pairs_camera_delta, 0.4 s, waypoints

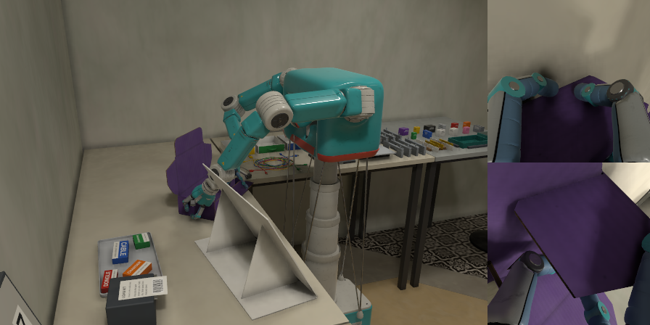R -84 96 1740, -32 78 -54, -22 -62 -76, 0, tips 0 -7 122, 98 0 107, 0 4 122, -88 0 112. L -190 174 1571, -54 64 55, -82 -24 -52, 24, tips 0 16 120, 23 0 119, 0 -21 119, -22 0 118. Base. Camera 1538, -1 -94 -34

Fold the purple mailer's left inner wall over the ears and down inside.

R: position x=-1 y=+1 z=-1 rotation rx=+0.1 ry=-0.1 rz=-0.1 thumb thumb_x=+0 thumb_y=+2 thumb_z=-2 index index_x=+1 index_y=+0 index_z=-1 middle middle_x=+0 middle_y=-4 middle_z=-2 ring ring_x=+3 ring_y=+0 ring_z=+2 | L: position x=-2 y=+8 z=+3 rotation rx=+0.6 ry=-0.6 rz=+0.9 grip=+4 thumb thumb_x=+0 thumb_y=+0 thumb_z=+0 index index_x=+0 index_y=+0 index_z=-1 middle middle_x=+0 middle_y=-4 middle_z=+0 ring ring_x=+0 ring_y=+0 ring_z=+0 | base forward=+0 left=+0 turn_left=+0.0
